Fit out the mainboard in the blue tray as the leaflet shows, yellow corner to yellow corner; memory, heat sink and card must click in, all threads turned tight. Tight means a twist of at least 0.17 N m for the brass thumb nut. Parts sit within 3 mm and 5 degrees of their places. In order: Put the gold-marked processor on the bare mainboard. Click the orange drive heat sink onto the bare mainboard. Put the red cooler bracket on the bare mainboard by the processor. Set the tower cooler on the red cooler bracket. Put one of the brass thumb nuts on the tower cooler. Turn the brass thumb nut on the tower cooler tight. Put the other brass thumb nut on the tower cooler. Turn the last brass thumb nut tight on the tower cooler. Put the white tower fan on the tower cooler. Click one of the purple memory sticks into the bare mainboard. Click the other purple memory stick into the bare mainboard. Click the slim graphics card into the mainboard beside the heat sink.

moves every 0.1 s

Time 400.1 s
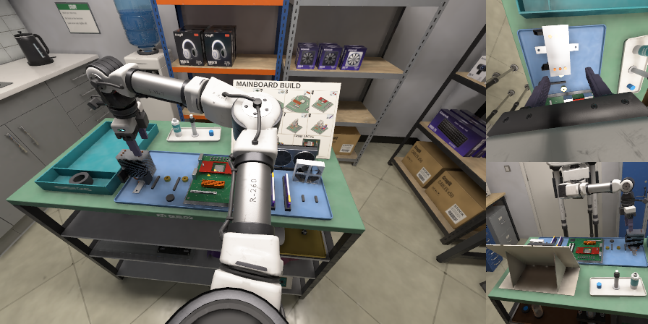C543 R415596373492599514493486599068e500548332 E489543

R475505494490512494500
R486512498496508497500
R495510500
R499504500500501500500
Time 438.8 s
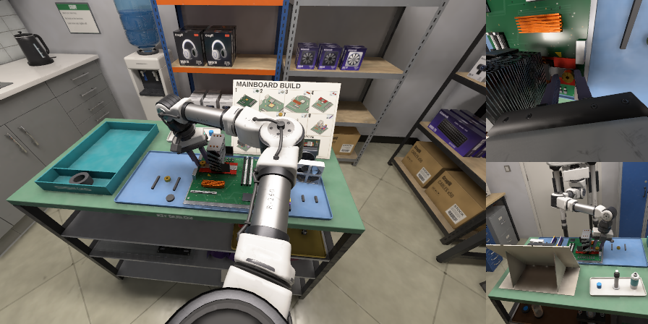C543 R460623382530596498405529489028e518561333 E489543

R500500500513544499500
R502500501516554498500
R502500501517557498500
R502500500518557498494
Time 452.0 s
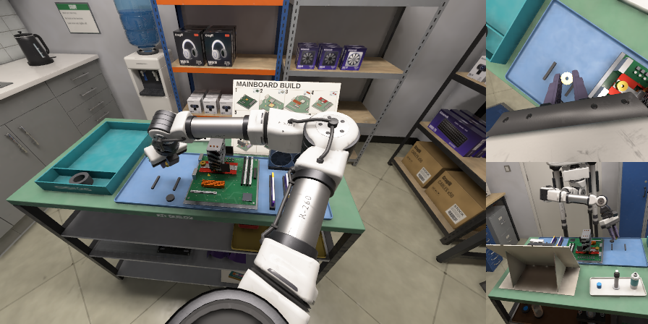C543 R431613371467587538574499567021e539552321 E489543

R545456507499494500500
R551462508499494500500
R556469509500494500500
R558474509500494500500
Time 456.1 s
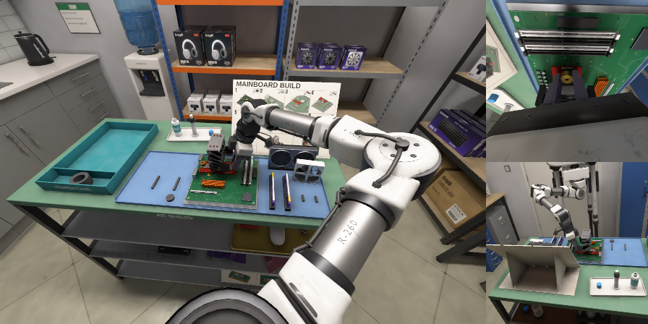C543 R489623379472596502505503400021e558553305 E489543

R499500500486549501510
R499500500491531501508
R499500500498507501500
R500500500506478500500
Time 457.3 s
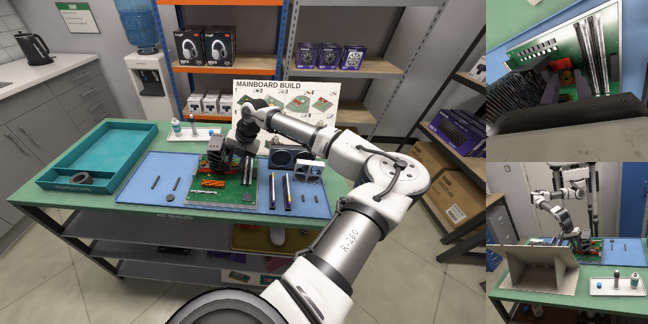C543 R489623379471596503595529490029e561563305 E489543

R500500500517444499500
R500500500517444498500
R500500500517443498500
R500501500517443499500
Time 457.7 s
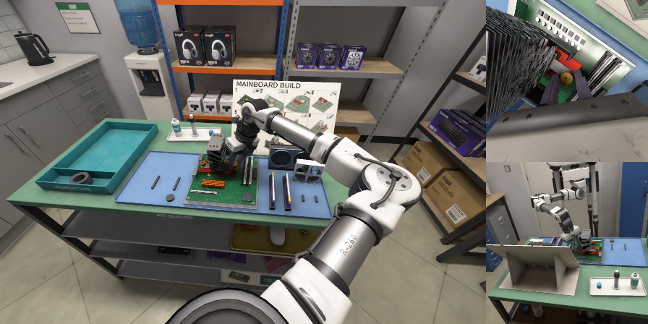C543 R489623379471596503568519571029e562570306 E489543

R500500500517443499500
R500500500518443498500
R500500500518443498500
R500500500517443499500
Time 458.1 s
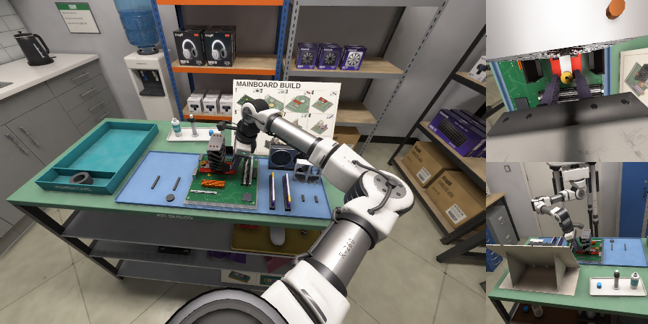C543 R488623379471596503502497600029e562575306 E489543

R500500500517443499500
R500500500517443498500
R500500500517443498500
R500500500517443498500
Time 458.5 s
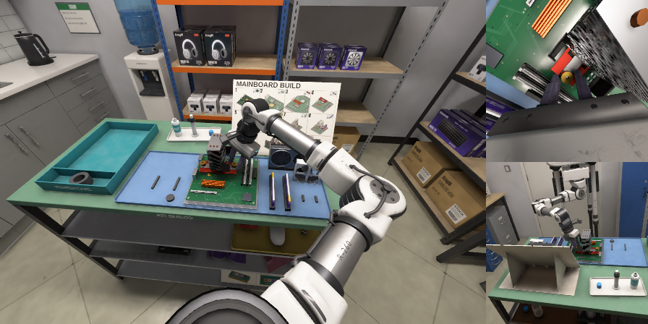C543 R489623379471596502420475555029e561580307 E489543

R500501500517443498500
R500500500517443499500
R500500500516447499489
R500500500510466499500
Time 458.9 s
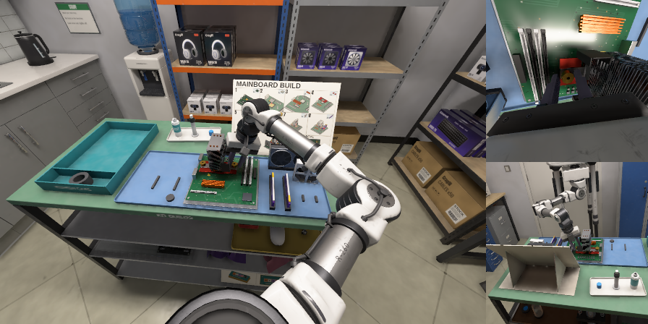C543 R489623379471596502407472476029e561583307 E489543

R500500500504487499500
R500500500
hold
hold
R500500500493524501495
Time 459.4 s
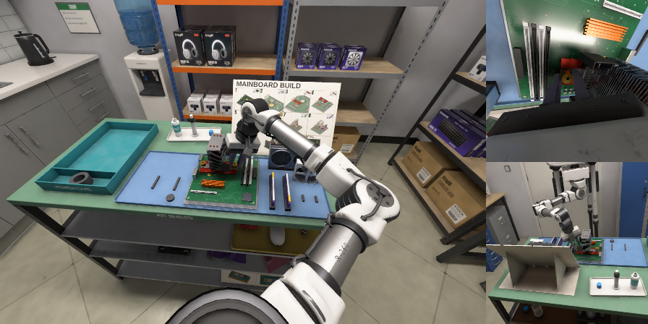C543 R488623379472596502408473471022e561583307 E489543

R500500500486548502500
R500500500483557502500
R500500500482557502500
R500500500482557502500
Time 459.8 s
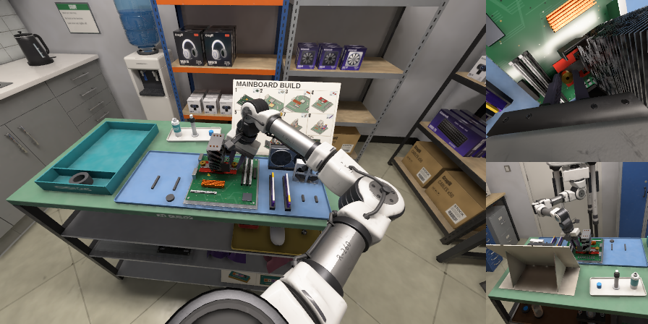C543 R488623379471596502417474549022e561580307 E489543

R500500500483557502500
R500500500483557501500
R500500500483557501500
R500500500483557502500
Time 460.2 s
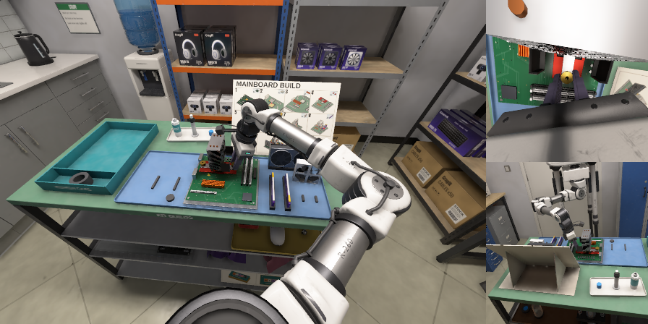C543 R489623379471596502474490596021e562576307 E489543

R500500500483557502500e501492498
R500500500483557502500
R500500500482557502500
R500500500482557501500
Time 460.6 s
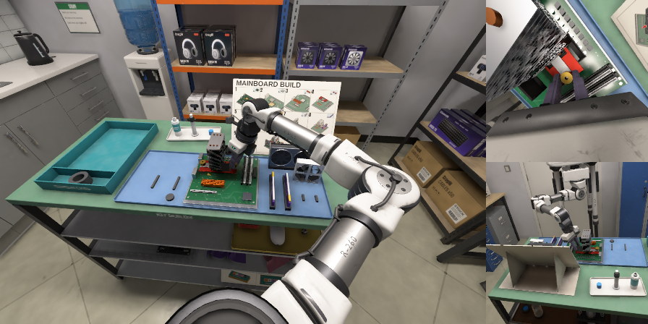C543 R489623379471596503563517575022e562571306 E489543

R500500500482557501500
R500500500482557502500
R499500500482557502500e499488499
R499500500483557502500
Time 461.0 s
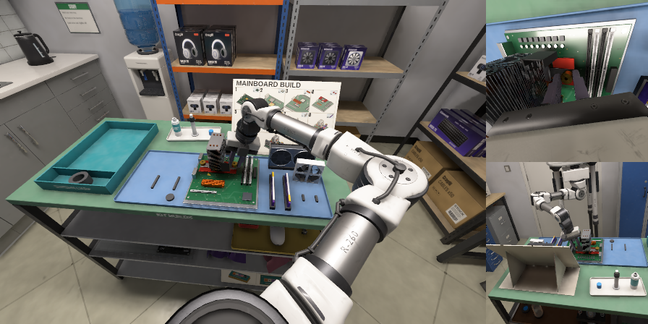C543 R489623379472596503596528496022e561565306 E489543

R499500500483557502500
R499500500483557502500
R499500500482557502500
R499499500482557501500
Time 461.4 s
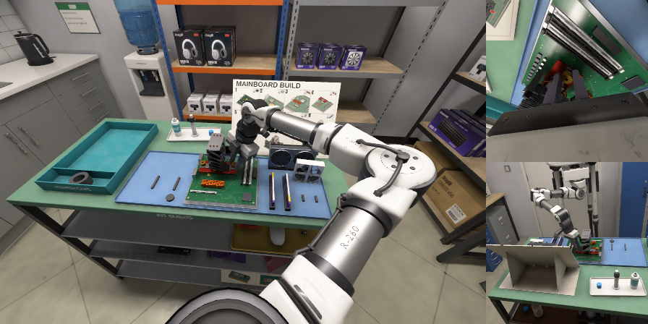C543 R489623379471596503557519420022e560558305 E489543

R499499500483557501500
R499500500483557501500e495483499
R499500500484553502510
R499500500490533501508
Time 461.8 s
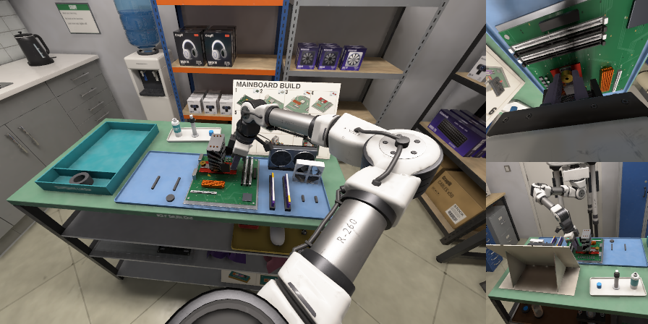C543 R489623379472596502487499401021e557550305 E489543

R500500500498508500500
R500500500506478500500
R500500500513455499500
R501500500516445499500
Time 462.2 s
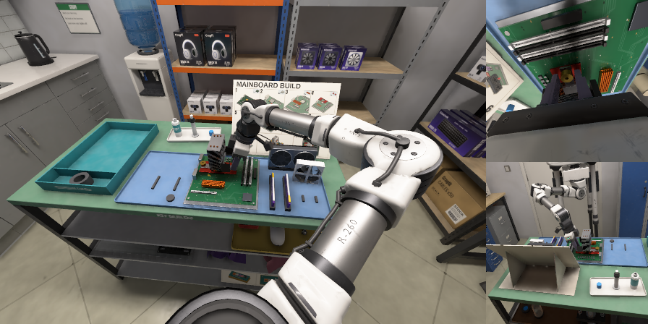C543 R488623379471596502491500400029e558553305 E489543

R500500500517443498500
R500501500518443498500
R500501500518443499500
R501500500517443499500
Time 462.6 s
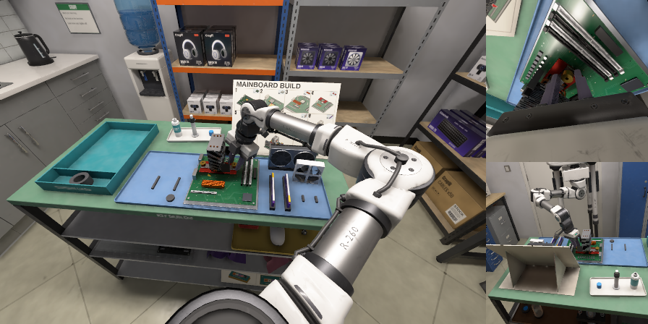C543 R488624379471596503575524439029e561561305 E489543

R501500500517443498500
R500500500517443498500
R500500500517443499500
R500500500518443499500
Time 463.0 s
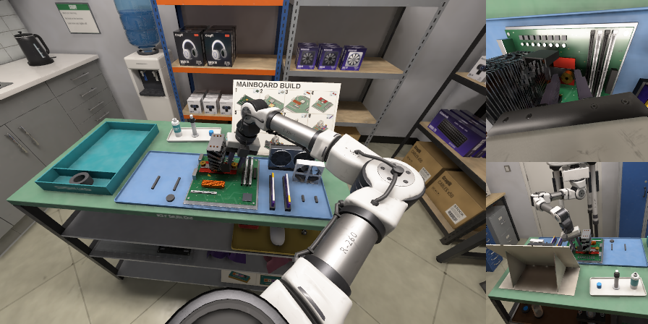C543 R488624379471596502593527523029e561568306 E489543

R500500500518444499500
R500500500517444498500
R500500500517443498500
R500500501517443499500
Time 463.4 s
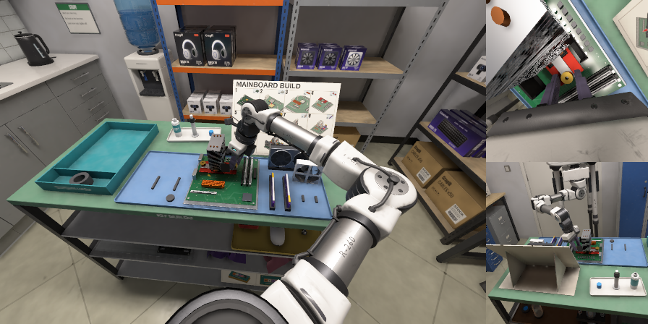C543 R488623379471596503543510590029e562574306 E489543

R500500500517443499500
R500500500517443498500
R500500500518443498500
R500500500517443499500
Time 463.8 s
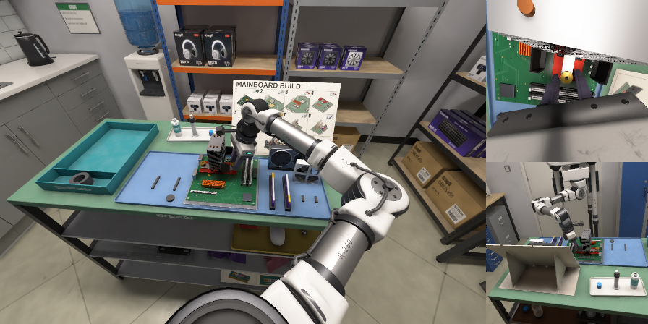C543 R488623379471596503460486591029e562578307 E489543

R501500500517443499500
R500500500518443498500
R500501499518443498500
R500500500517443498500
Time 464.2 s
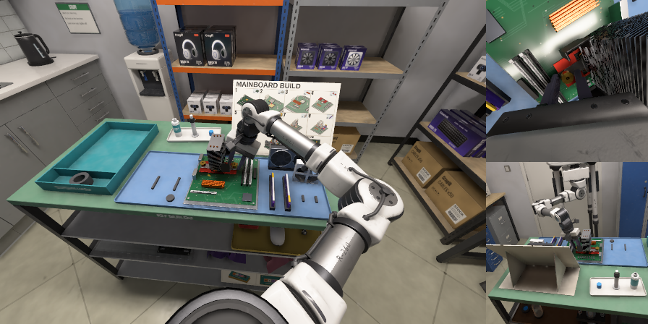C543 R489624379471596503407471524029e561582307 E489543

R500500501516447498489
R500500500510466499500
hold
R500500500500498500500
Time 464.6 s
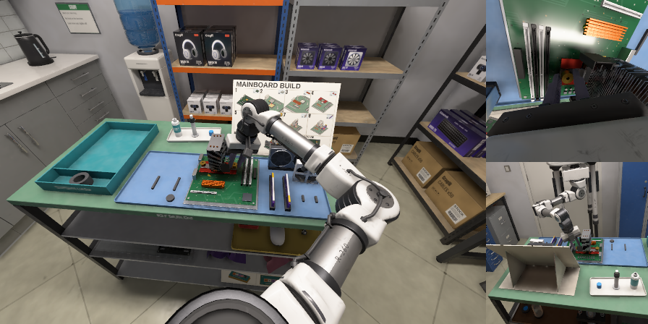C543 R489623379471596502408473471023e561584307 E489543

hold
hold
R500500500500500500495
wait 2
R500500500493524501500
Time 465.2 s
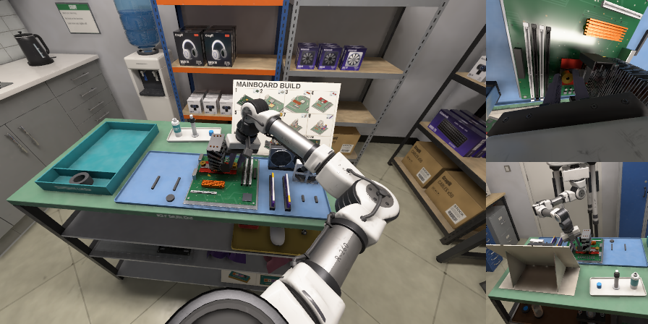C543 R489623379472596502408473471022e561583307 E489543

R500500500486548502500
R500501500483556502500
R500501500482557502500
R500501500482557502500
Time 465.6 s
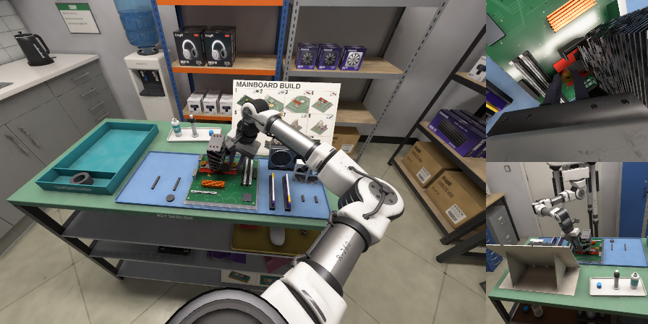C543 R489623379471596502412473538022e561581307 E489543

R500501500483557502500
R500501500483557501500e501496499
R500501500483557501500
R500501500483557501500
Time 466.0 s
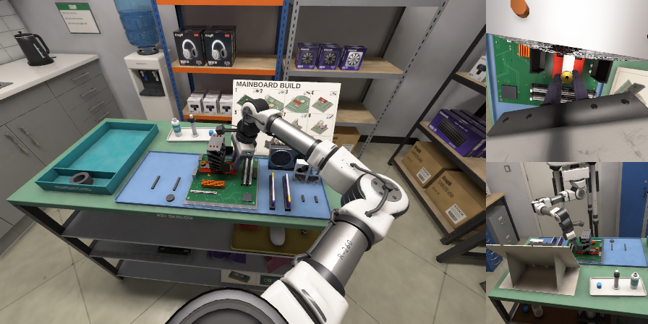C543 R489623379471596502474490596021e562578307 E489543

R500500500483557502500
R499500500483557502500
R499499500482557502500
R500500500482557502500
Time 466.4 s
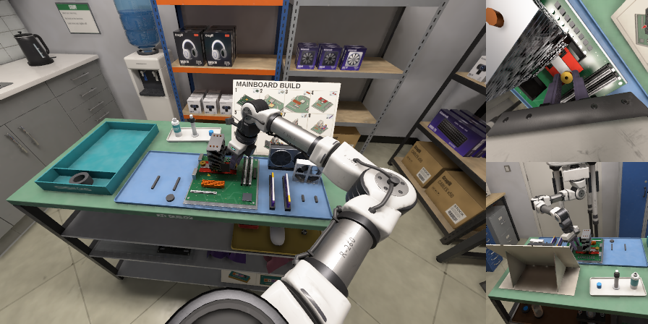C543 R488623379471596503563517576022e562573306 E489543

R500500500482557502500
R500501500482557502500
R499501500482557502500
R499501500482557502500
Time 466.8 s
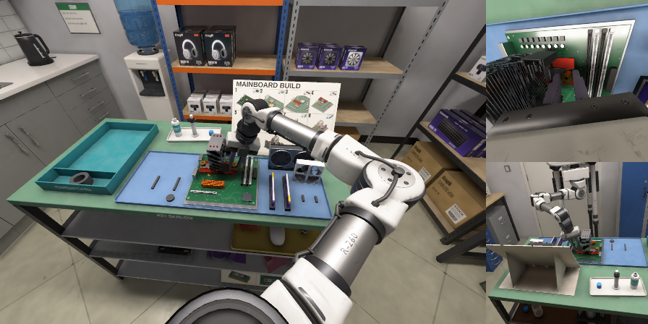C543 R489623379471596503596529497022e561567306 E489543

R499501500482557502500
R499501500483557501500
R499501500483557501500
R499501500483557502500
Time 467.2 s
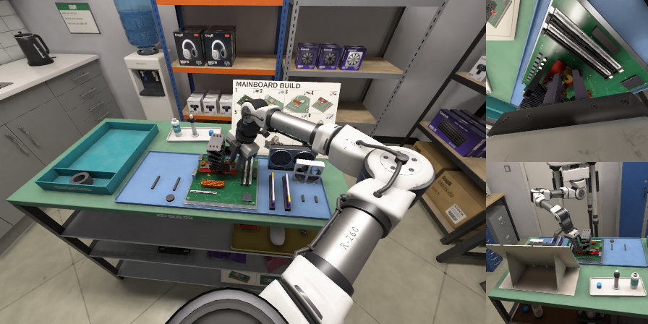C543 R489623379472596503557519420022e560559305 E489543

R498501500483557502500
R498501500482557502500
R499500500483553501510
R499500500490533501508
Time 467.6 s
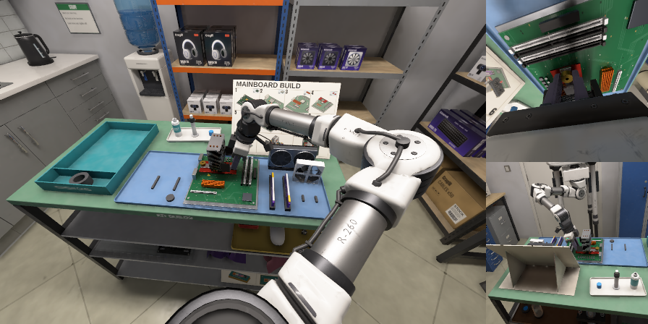C543 R489623379472596502478496403021e557550305 E489543

R499500500498508500500
R501500500507478499500
R501500500513455499500
R500500500516445499500e508524501
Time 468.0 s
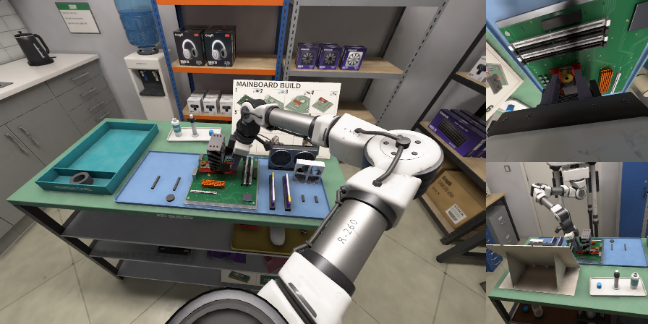C543 R489623379472596502501503400029e558553305 E489543

R500500501517443499500
R500500500518443499500
R500500500518443498500
R501500500518443498500
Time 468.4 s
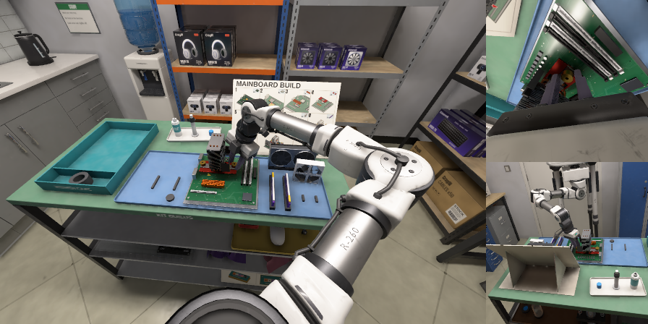C543 R488623379471596503568522430029e561561305 E489543

R501500500517443498500
R500500500517444499500
R500500500517443499500
R500500500517443498500
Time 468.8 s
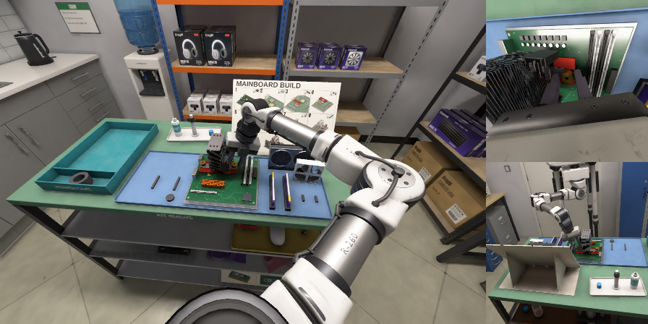C543 R489623379471596503593528523029e562568306 E489543

R500501500517443498500
R500500500517443499500
R500500500517443499500
R500500500518443499500
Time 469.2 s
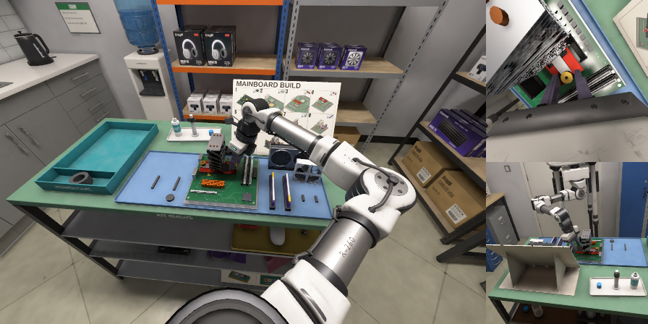C543 R489623379471596502542511590029e562574306 E489543

R500500500518443499500
R500500500517443498500
R500500500517443498500
R500501500517443498500
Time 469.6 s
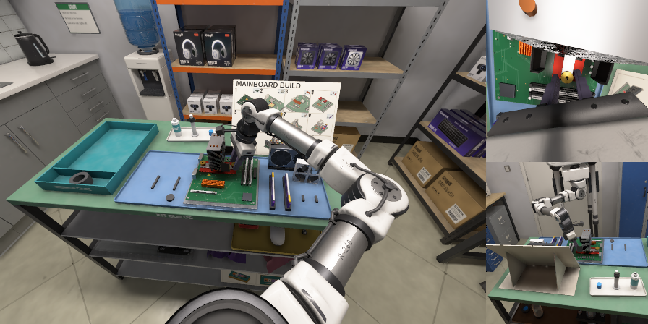C543 R488623379471596502470489595029e561579307 E489543

R500500500517443499500
R500500500517443499500
R500500500517443499500
R500500500518443498500
